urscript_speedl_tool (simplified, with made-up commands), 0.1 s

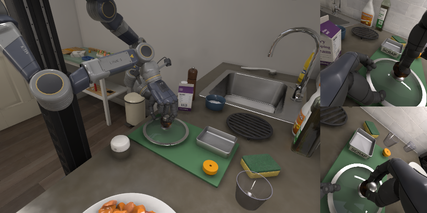R 32 375 555, -1 100 0, 70 0 -71, 18, tips 15 29 124, 24 61 125, 6 63 125, -11 43 56, -22 42 51. L 17 424 628, 15 61 -78, -99 8 -13, 58, tips 19 -12 124, 23 -85 125, 9 -86 125, -10 -41 62, -21 -40 56. Base. Camera 461, 1 52 86, 100 -2 0

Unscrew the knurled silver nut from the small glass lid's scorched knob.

right: speedl(in_tool([0.000, 0.000, 0.000, -0.01, -0.02, -1.82]), a=5)
right: rq_move(249)
right: set_thumb([0.000, 0.000, 0.000])
right: set_index([0.000, 0.000, 0.000])
right: set_middle([0.000, 0.000, 0.000])
right: set_ring([0.000, 0.000, 0.000])
right: set_little([0.000, 0.000, 0.000])
left: speedl(in_tool([0.000, 0.000, 0.000, 0.00, 0.00, 0.00]), a=5)
left: rq_move(91)
left: set_thumb([0.000, 0.000, 0.000])
left: set_index([0.000, 0.000, 0.000])
left: set_middle([0.000, 0.000, 0.000])
left: set_ring([0.000, 0.000, 0.000])
left: set_little([0.000, 0.000, 0.000])
set_base([0.000, 0.000, 0.00])
